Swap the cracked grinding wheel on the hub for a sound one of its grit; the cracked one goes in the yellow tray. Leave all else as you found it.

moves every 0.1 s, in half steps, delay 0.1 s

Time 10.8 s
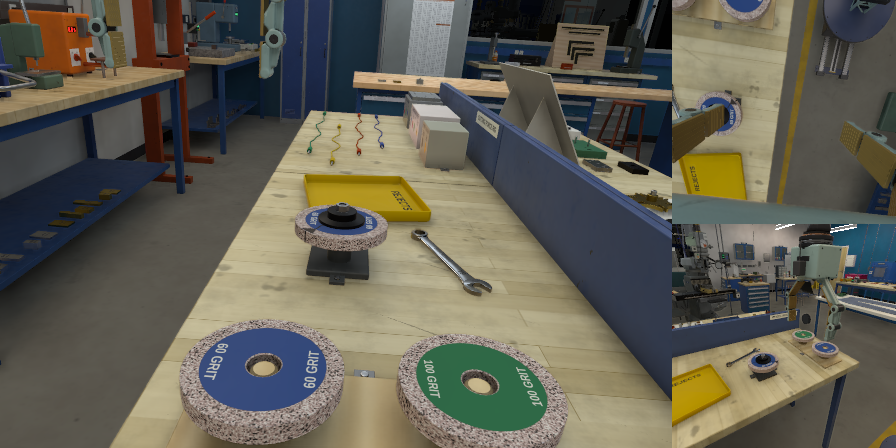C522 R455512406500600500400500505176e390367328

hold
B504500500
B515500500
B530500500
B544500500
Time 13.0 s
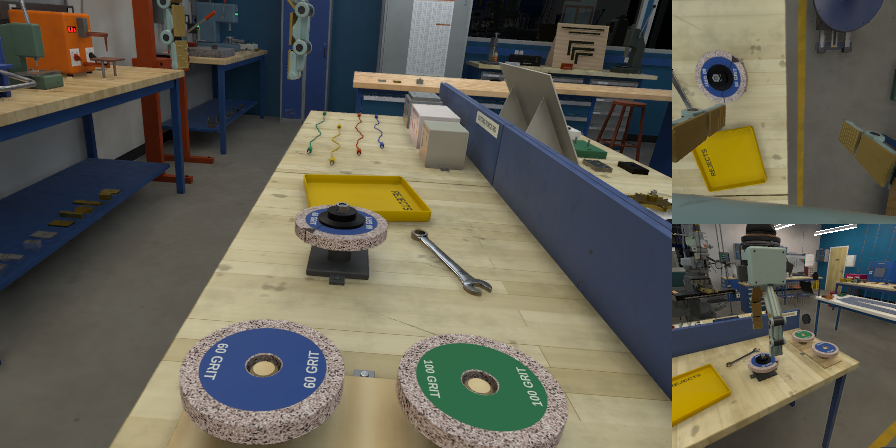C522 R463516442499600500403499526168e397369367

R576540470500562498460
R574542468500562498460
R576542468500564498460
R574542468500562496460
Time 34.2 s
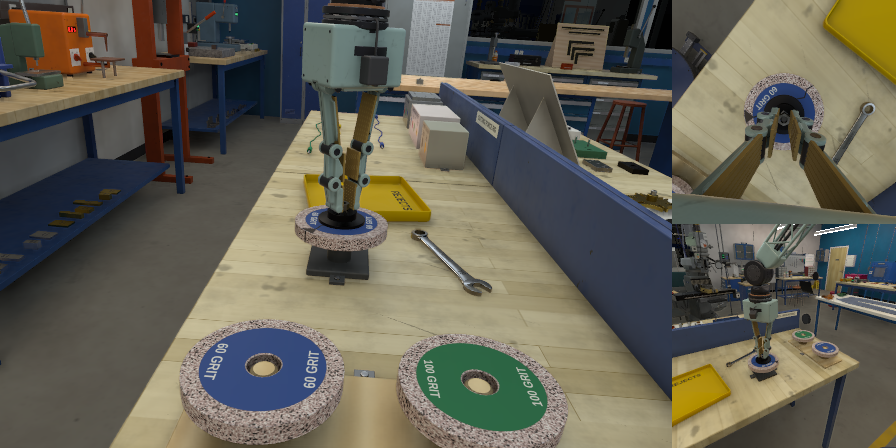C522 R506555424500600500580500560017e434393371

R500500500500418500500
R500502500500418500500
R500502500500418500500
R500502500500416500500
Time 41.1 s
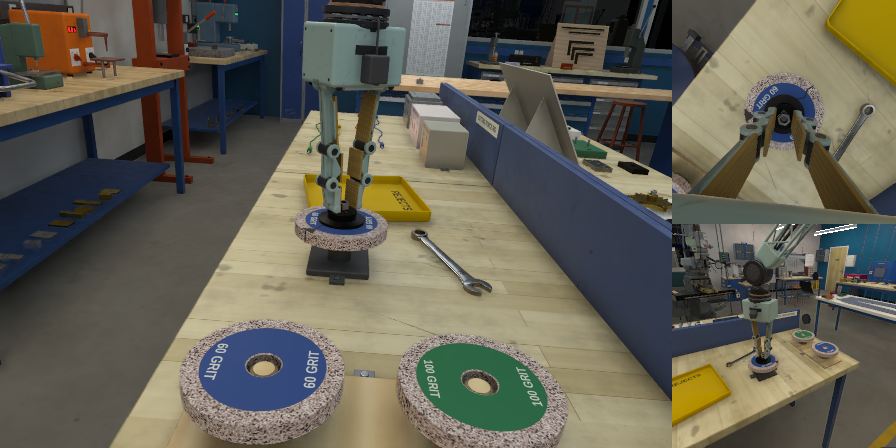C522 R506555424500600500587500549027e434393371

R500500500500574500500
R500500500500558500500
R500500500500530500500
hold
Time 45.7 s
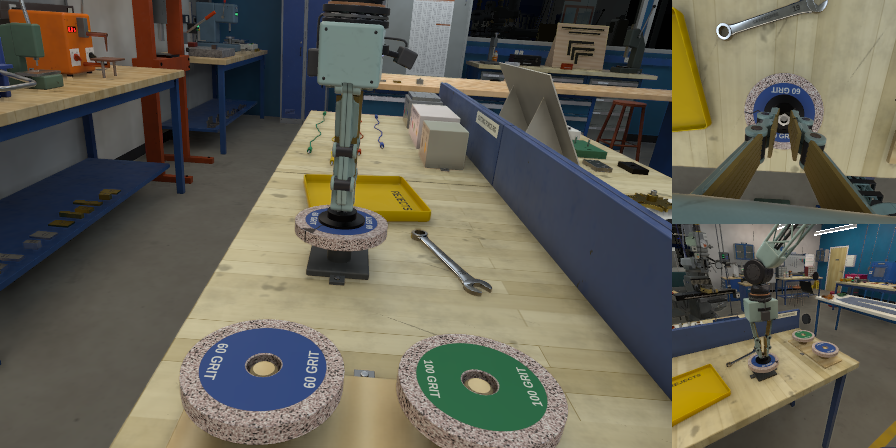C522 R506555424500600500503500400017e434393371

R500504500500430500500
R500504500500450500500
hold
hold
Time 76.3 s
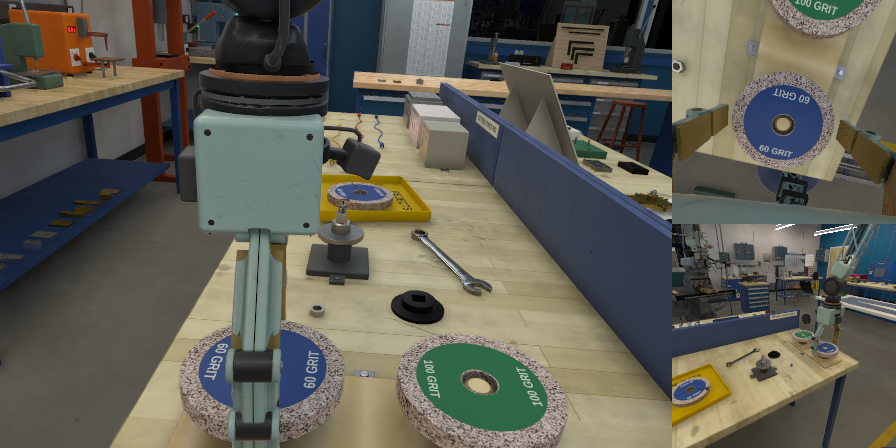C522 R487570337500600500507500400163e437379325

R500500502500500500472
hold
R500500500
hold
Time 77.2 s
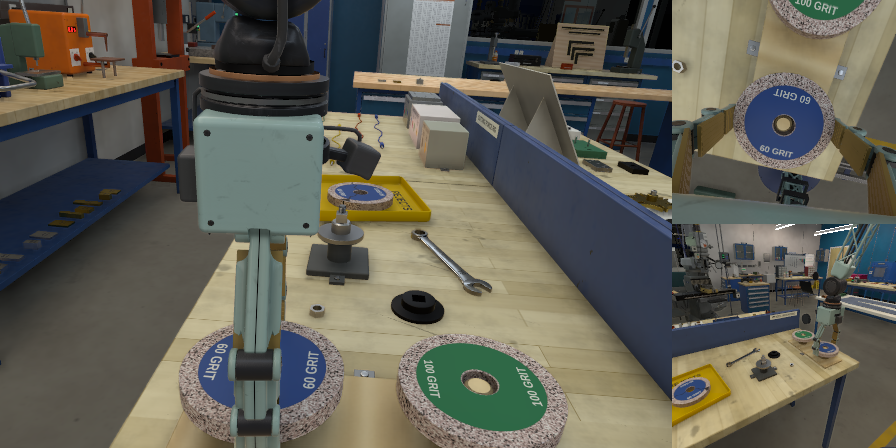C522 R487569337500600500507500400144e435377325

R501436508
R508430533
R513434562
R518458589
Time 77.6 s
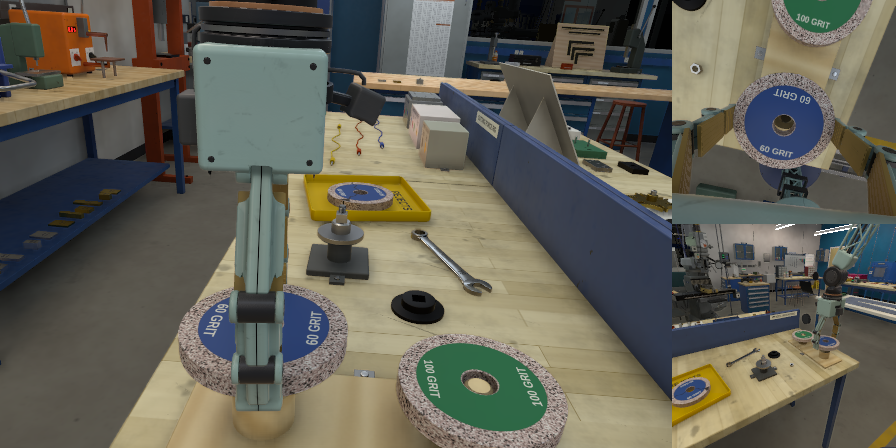C522 R488556341500600500506500400144e426371326

R521480601
R525496605
R523498605
R523496605
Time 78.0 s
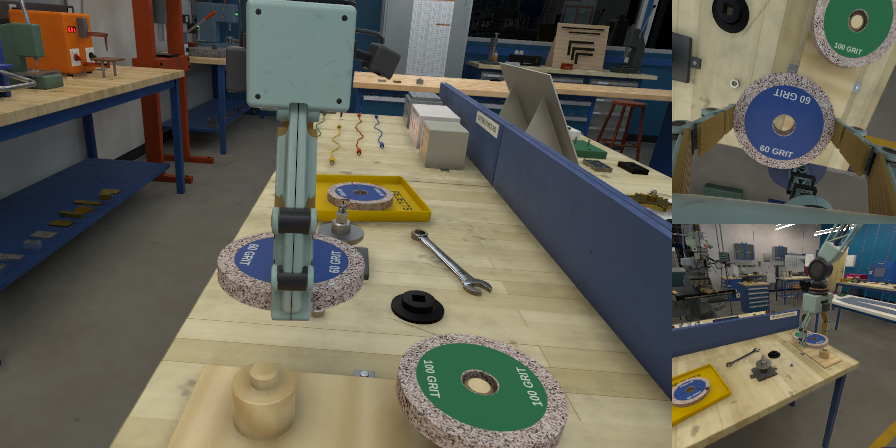C522 R492553360499600498506498400144e426373336

R523498605
R522498607
R523498605
R523496605
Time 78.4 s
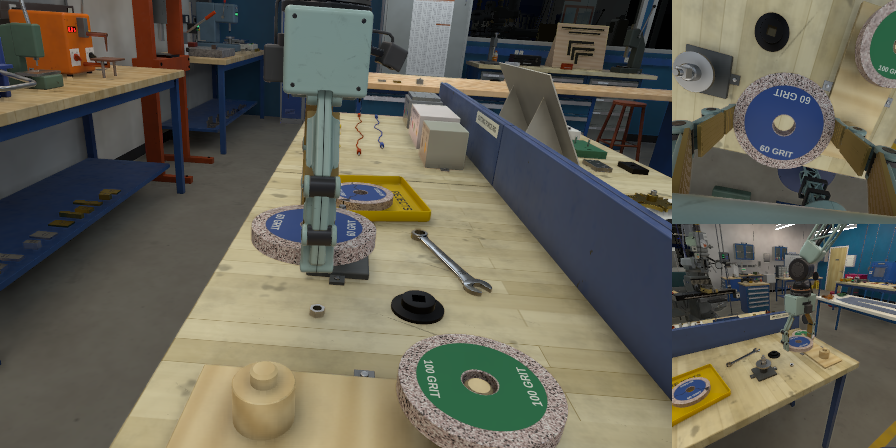C522 R497553382499600498506498400144e429379348

R523496605
R523498605
R523498603
R521500597
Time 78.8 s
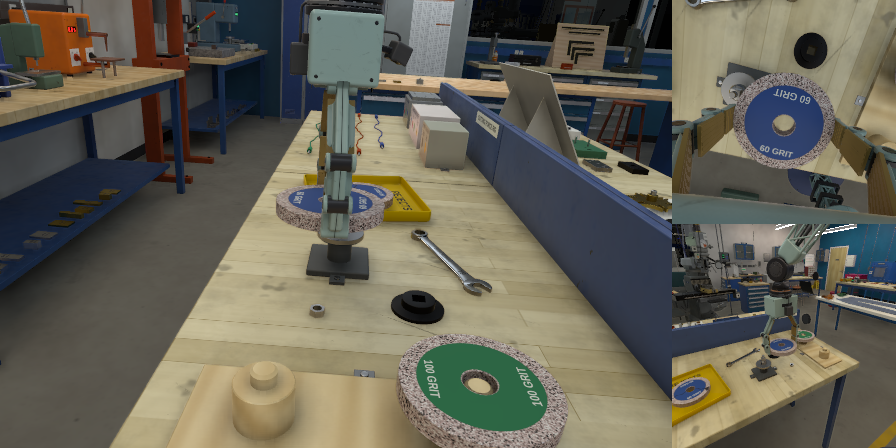C522 R502553407499600498506498400144e431387363

R518506589
R513514562
R508516533
R505508513
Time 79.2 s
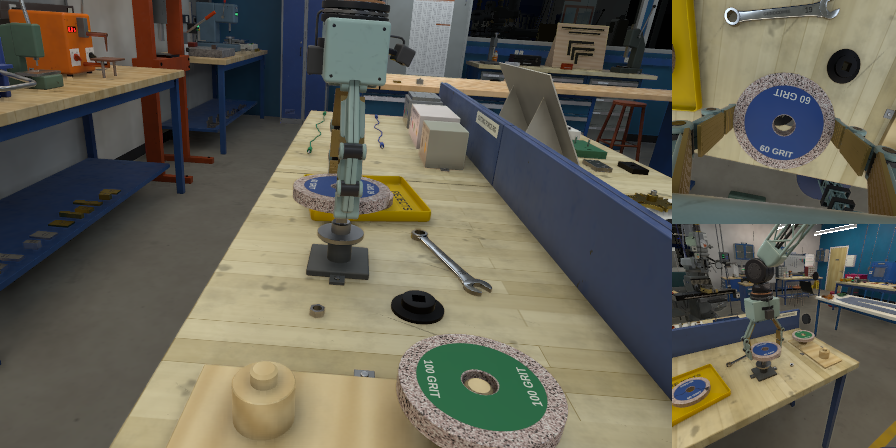C522 R505555423499600498507498400144e434394372

R502500502
hold
hold
R500516500
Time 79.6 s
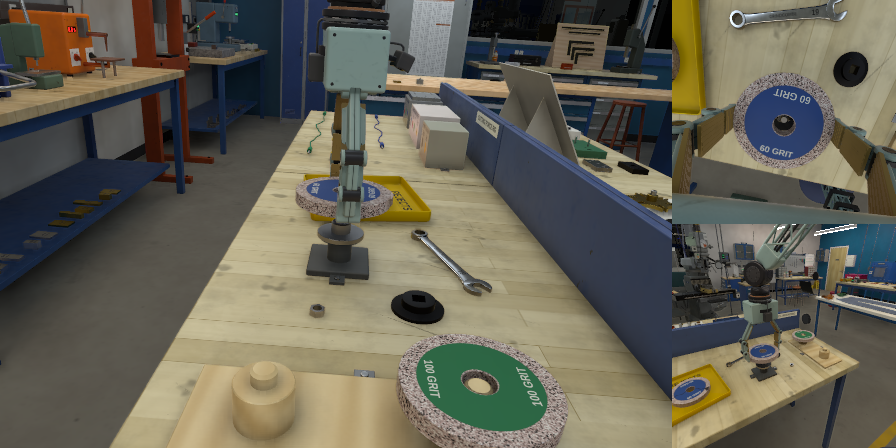C522 R506556424500600500507500400144e434394371

R502534500
R502540500
R500528500
R500518500
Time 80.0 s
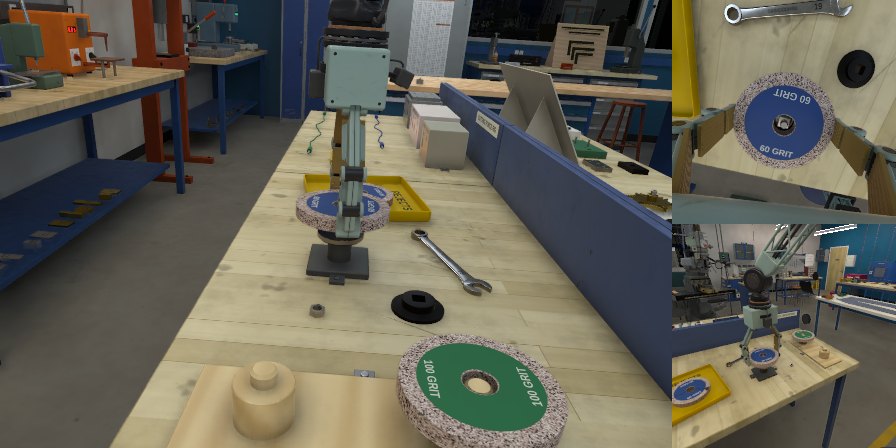C522 R506563424500600500507500400144e437397373

R500518500
R500518500
R500518500
hold
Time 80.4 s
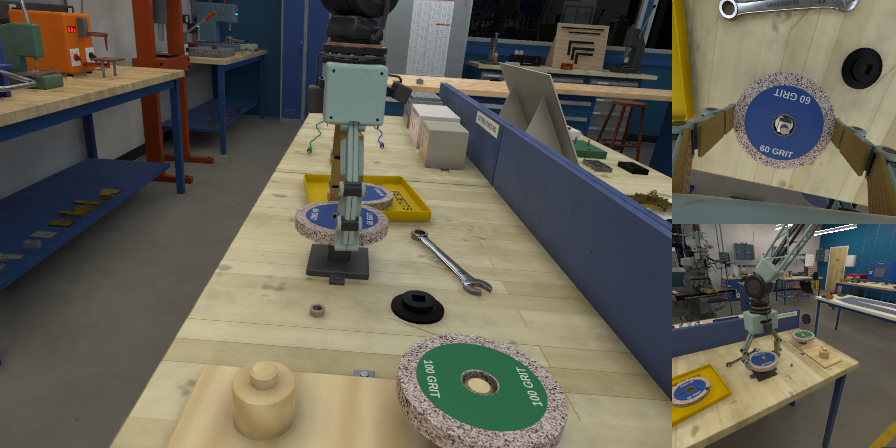C522 R506568424500600500507500400144e439400375

R500500500
hold
hold
R500504500498500500518
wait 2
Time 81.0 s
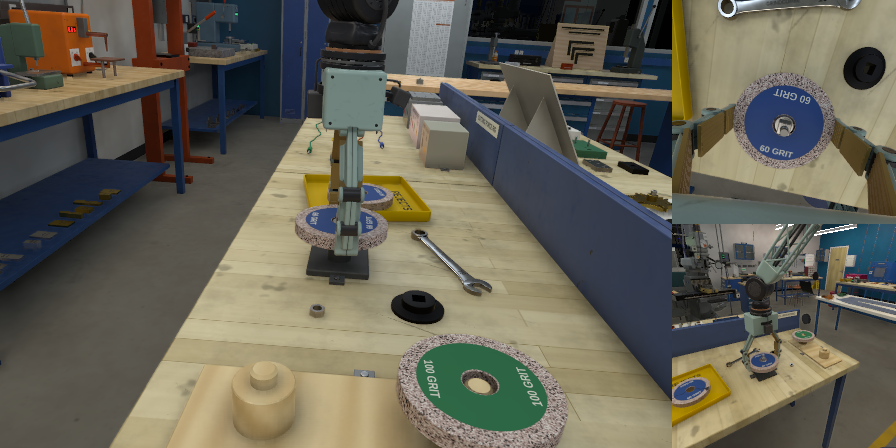C522 R506569424500600500507500400144e439400375

hold
R500498498500500500500
hold
hold
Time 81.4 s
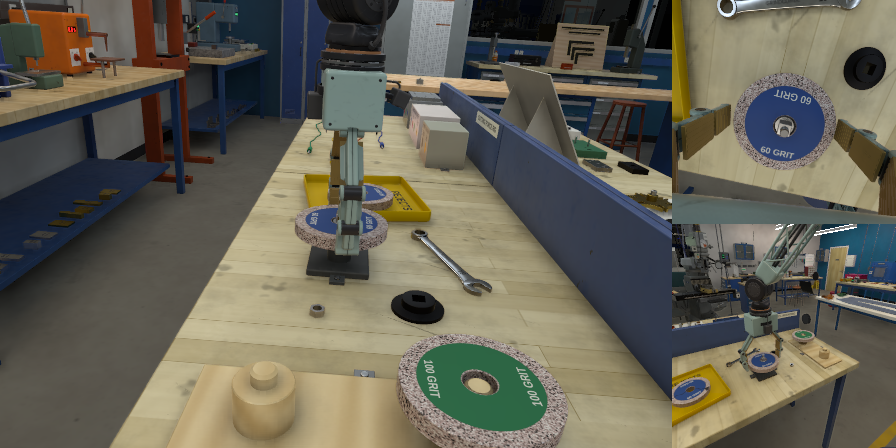C522 R506569424500600500507500400162e439400375

hold
R498474500
R500446498500500500460
R509418487500500500460
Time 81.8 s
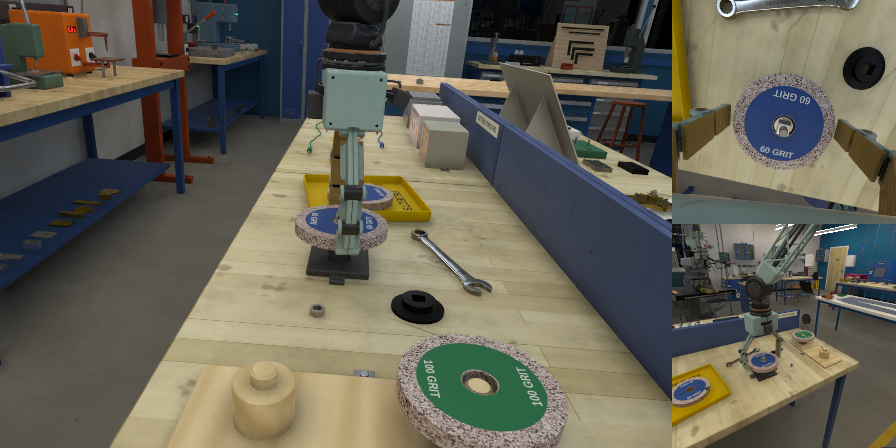C522 R506568424500600500507500400162e438399374

R525416473500500502460
R546438449500500502460
R562470428500500502460
R574496416498500502460
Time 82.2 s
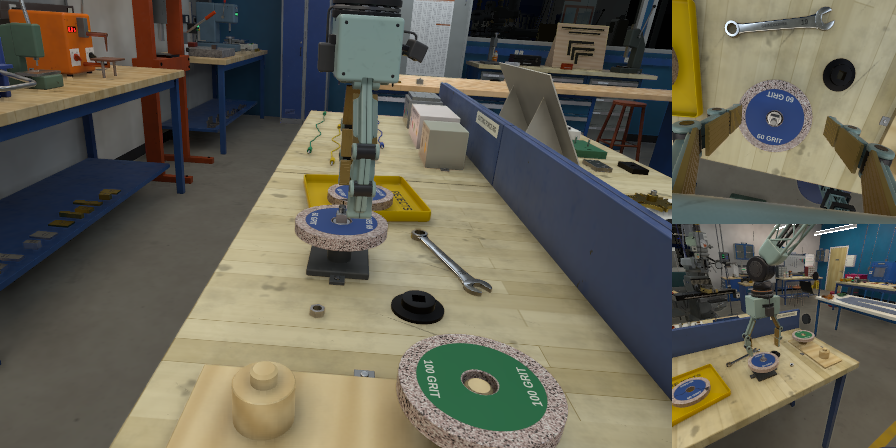C522 R511551418501600500507500400126e435392366

R574504414498500500460
R571520419500500498460
R563540426498500498468
R546566445
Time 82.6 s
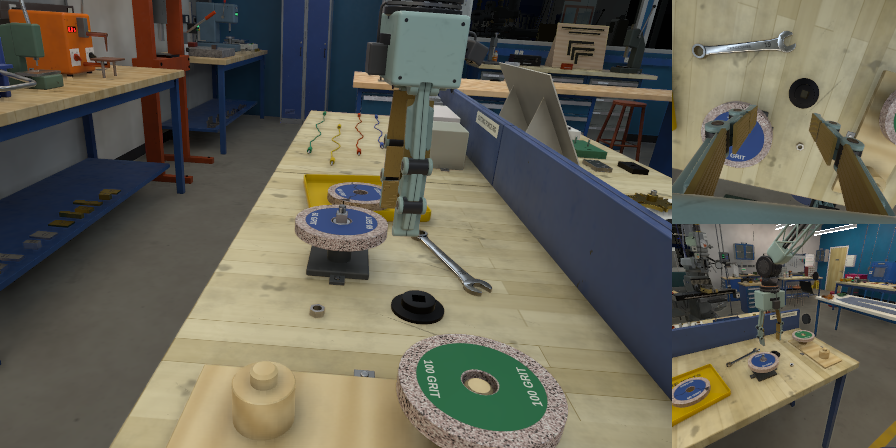C522 R526552401499600501507501400082e444395357

R528582469498500498500
R511572487
R503550494
R498522500
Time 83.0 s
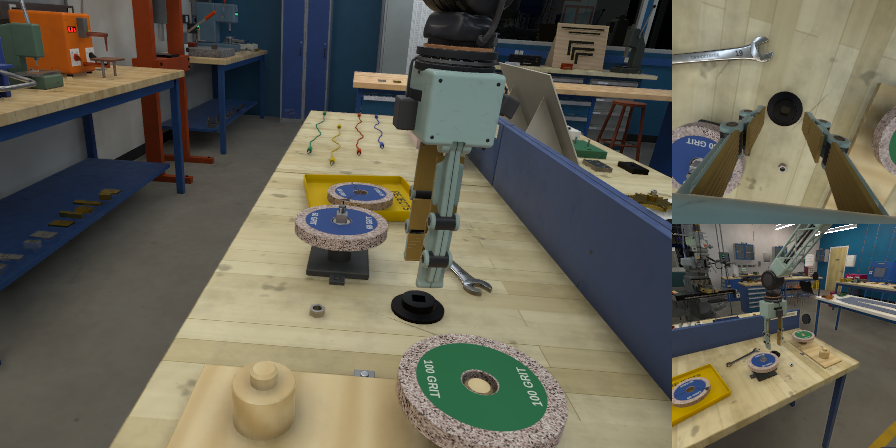C522 R533567393499600501507501400064e454403355

hold
hold
R500498500
R500504500
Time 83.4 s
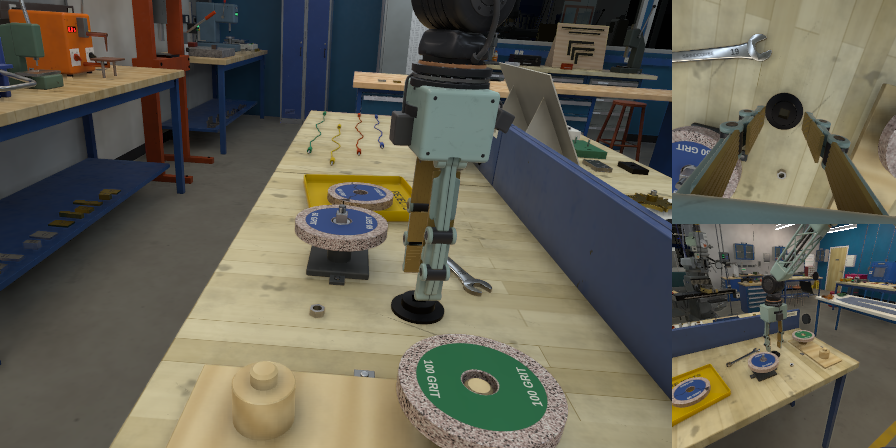C522 R533569393500600500507500400064e454405356

R500520500
R502538500
R502542498
R500530498
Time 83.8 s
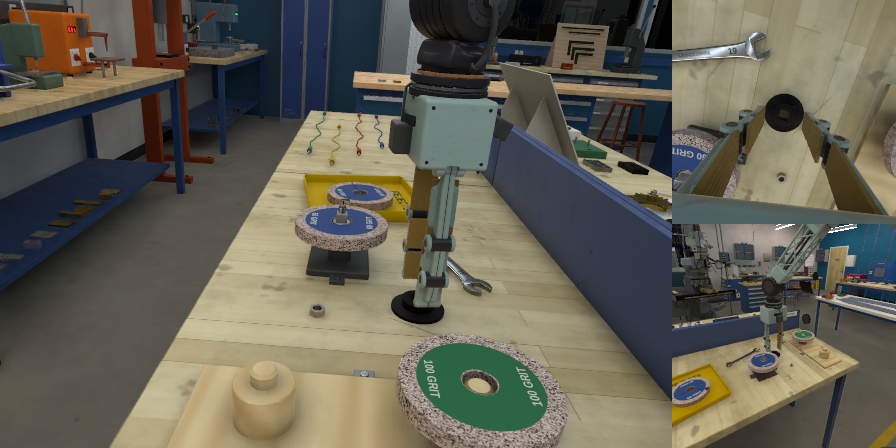C522 R533575392500600500507500400064e457408357

R500512500
hold
hold
R498500500500500500461
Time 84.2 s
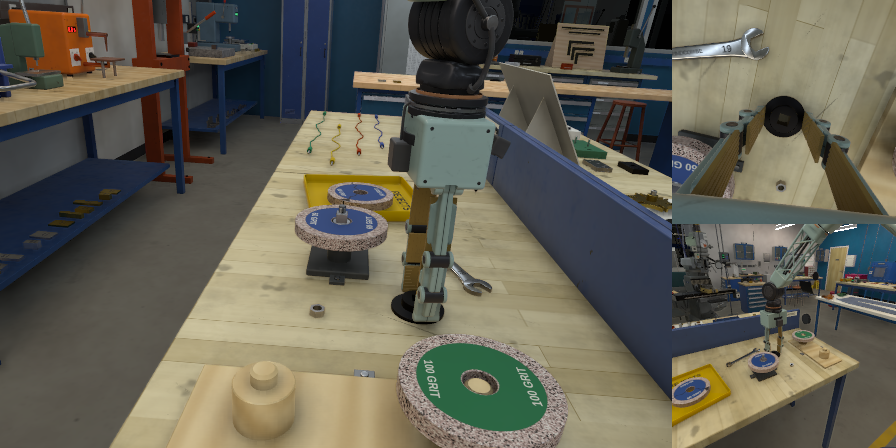C522 R533577392500600500507500400064e457409357

hold
R500500500
hold
hold
hold
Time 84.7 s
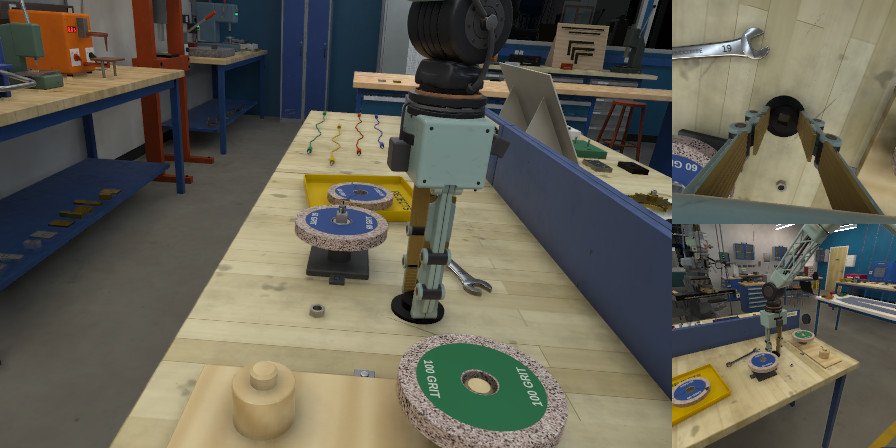C522 R533577392500600500507500400045e457409357

hold
hold
hold
hold
R500476500
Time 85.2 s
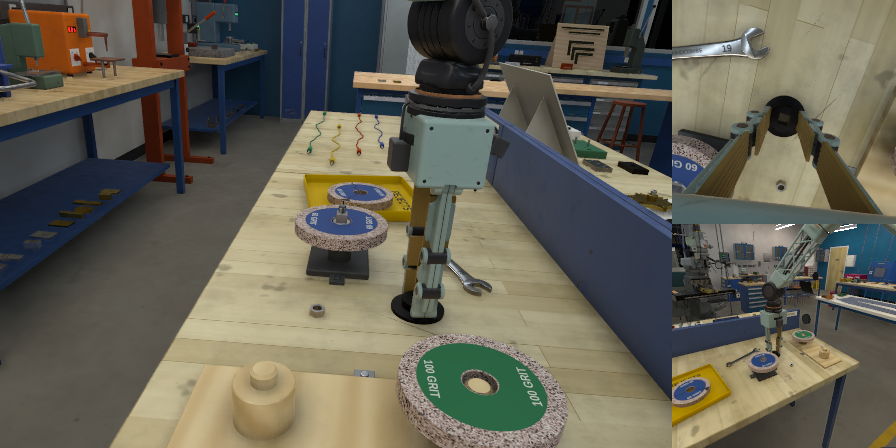C522 R533577392500600500507500400045e457409357

R500448500
R498414504
R493400509500498500500
R482396520
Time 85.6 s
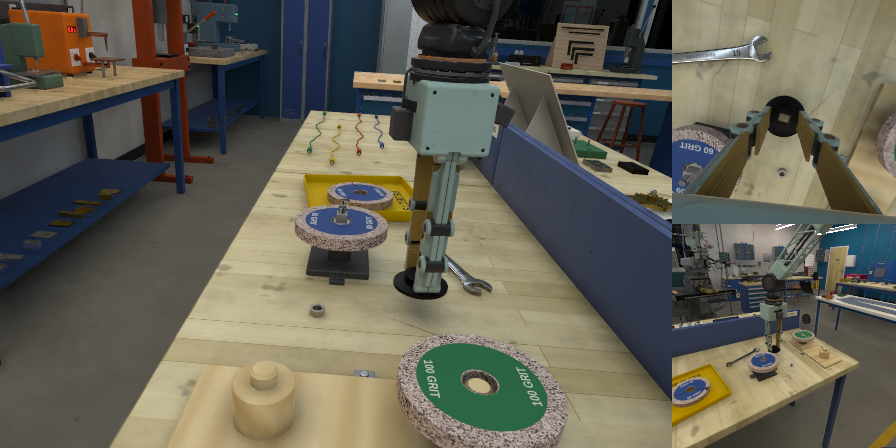C522 R532562393501600500507500400045e451400355

R470406535500496502500
R454436555
R440464572
R431488579498496500500
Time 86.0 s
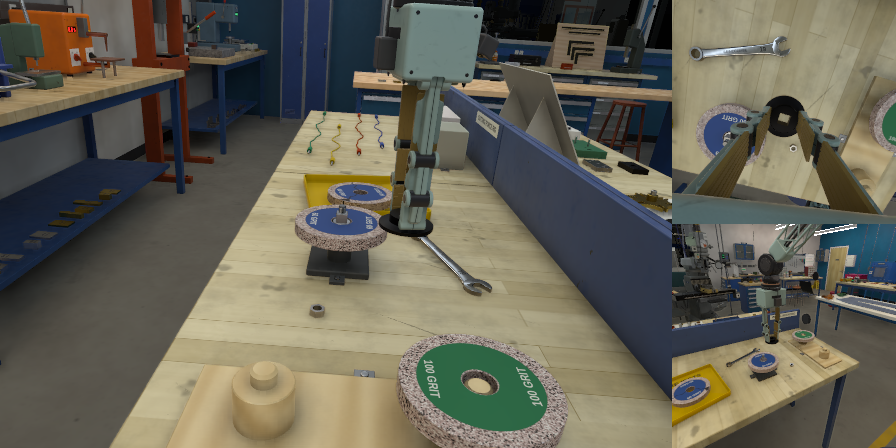C522 R525549401500600500509500400045e443393356

R431494581
R433500577502496502500
R440504568
R458510548
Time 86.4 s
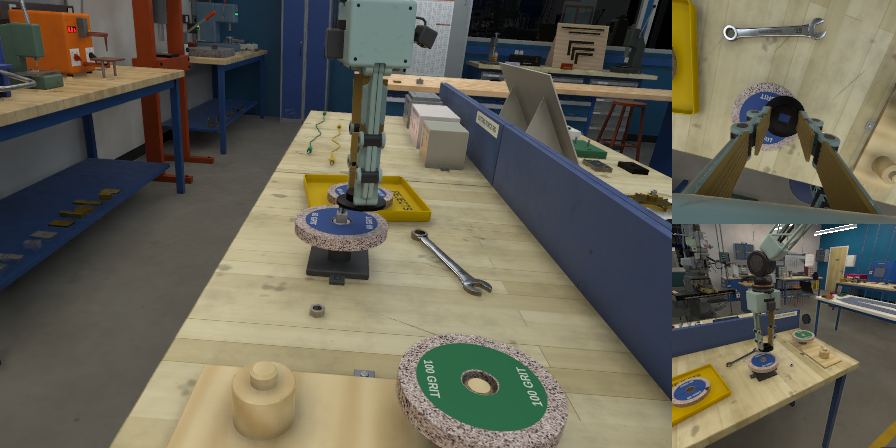C522 R509548420501600499512499401045e432390367

R475514529502498502500
R491510511
hold
hold
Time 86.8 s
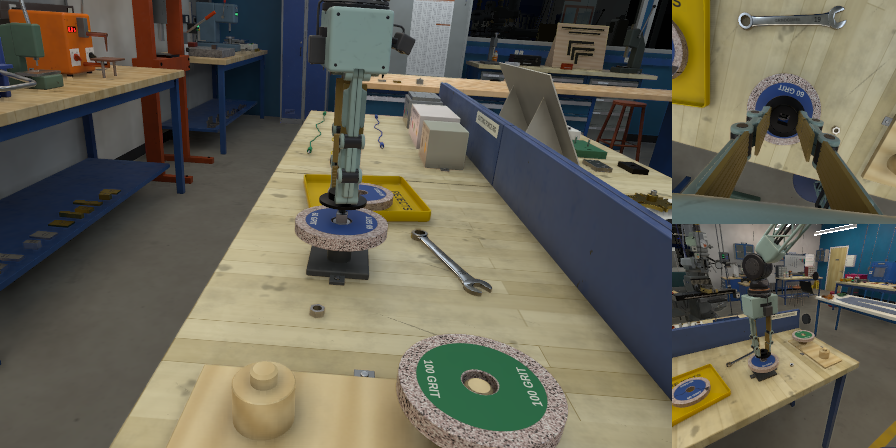C522 R506550424500600499513499401045e432391370

R500512500
R500526500
R500530500
R500522500
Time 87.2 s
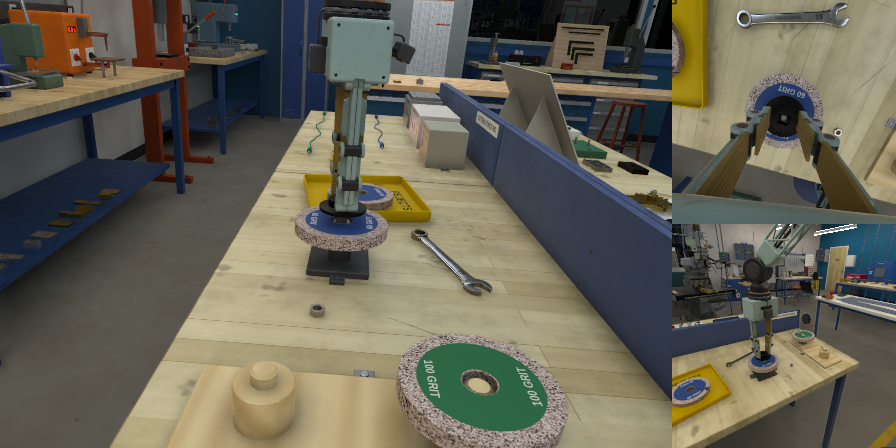C522 R506554424500600500512500401045e433393370

R500518500
R500518500
R500510500
hold
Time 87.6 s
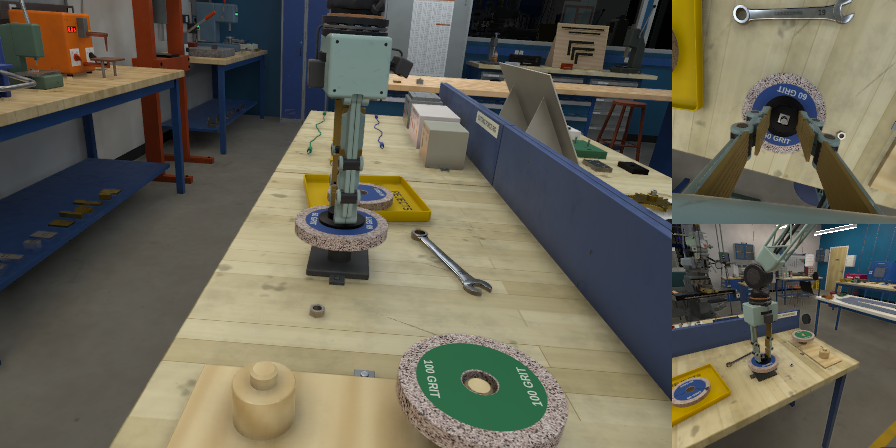C522 R506558424500600500513500401045e435395372

hold
R500504500500500500515
hold
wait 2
R500500500
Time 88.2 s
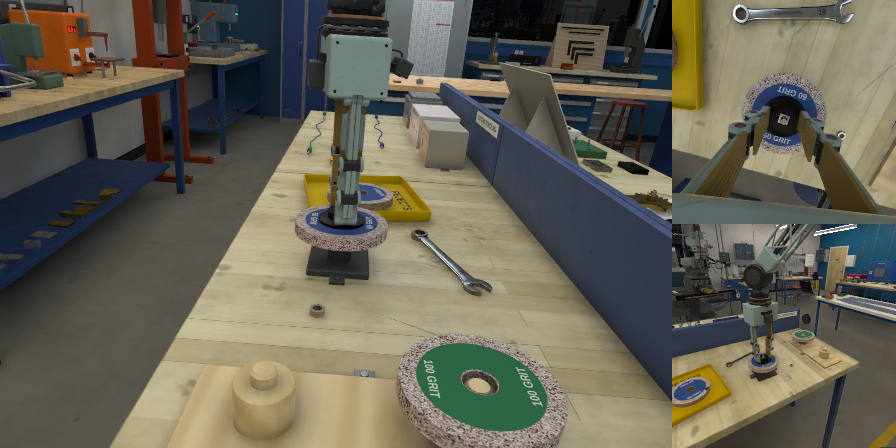C522 R506559424500600500512500401055e435395372

hold
hold
hold
R498474496
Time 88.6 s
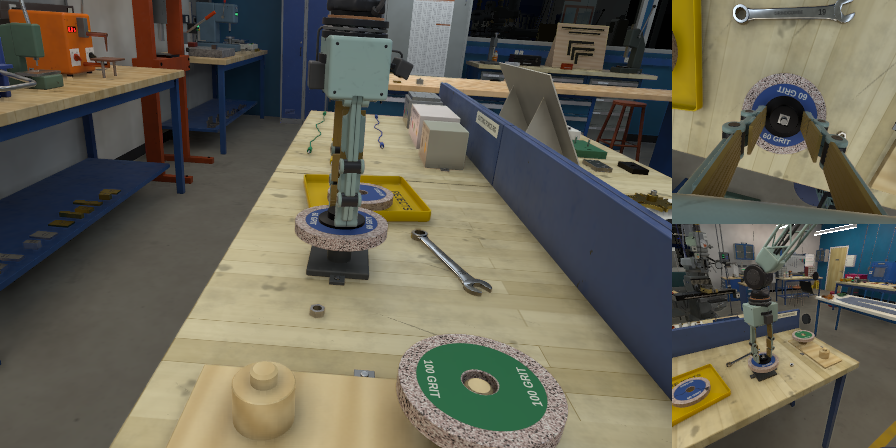C522 R506559424500600500512500401060e435395372

R498452484500498500472
R488454446500494500500
R482478411500490500500
R478494389500488500500
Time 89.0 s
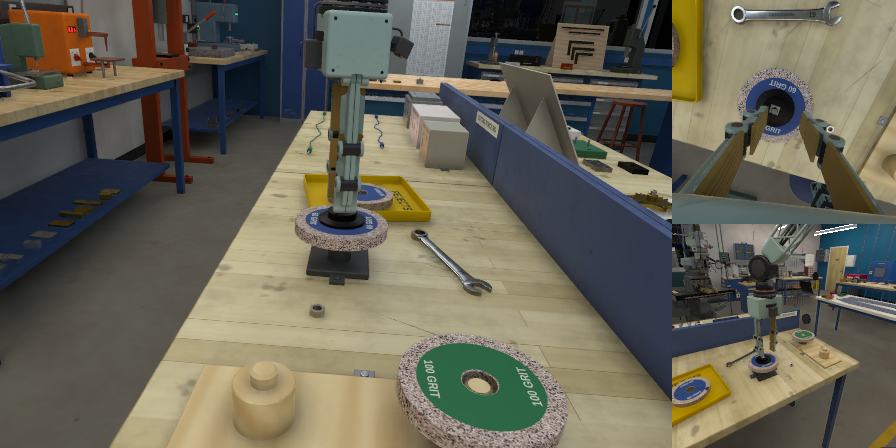C522 R504551417500600500515500401048e432390367

R478500389500488502500
R479522395498488502500
R482548407498488502500
R485574434496488502500
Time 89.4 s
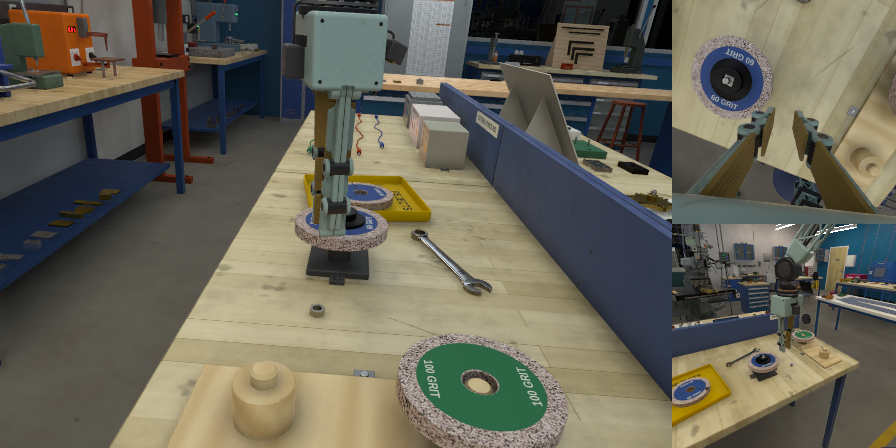C522 R499555392501600502525501403032e431382353

R492588463496488502500
R498578486
R498552496498496500500
R498522500
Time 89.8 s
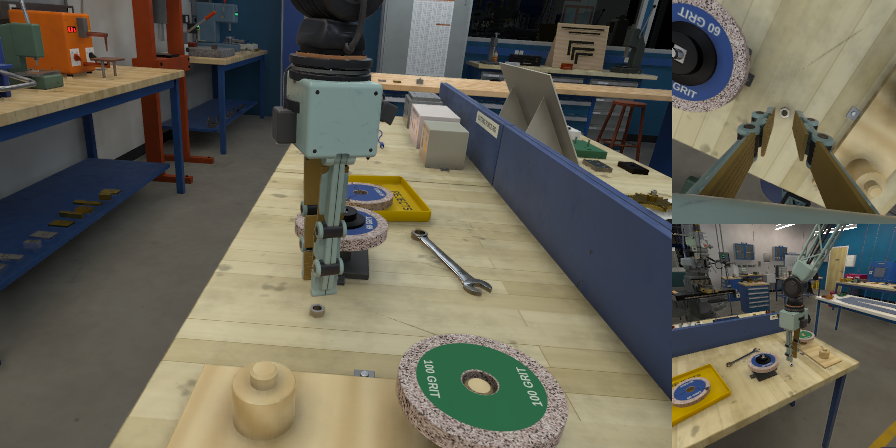C522 R498571386500600500531501405032e439389355

hold
hold
hold
R500516498
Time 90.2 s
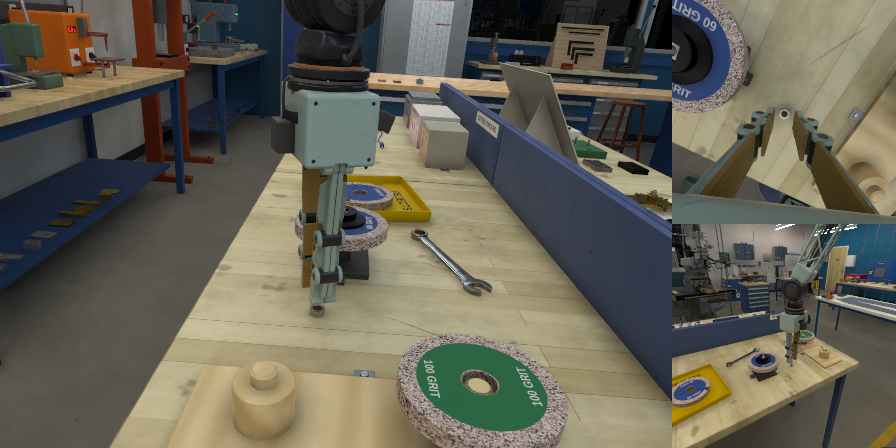C522 R498572387500600500532500405032e439389355

R500530498
R502534498
R500526500
R500518500
